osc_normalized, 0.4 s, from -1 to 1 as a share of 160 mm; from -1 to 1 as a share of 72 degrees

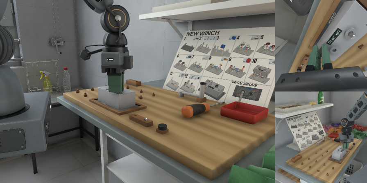R 373 -14 88, 0 0 -100, 50 87 -1, 8. Camera 234 -589 219, 33 92 -24, 94 -34 0

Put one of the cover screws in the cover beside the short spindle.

[0.000, 0.000, 0.000, 0.004, 0.000, -0.041, 0.51]
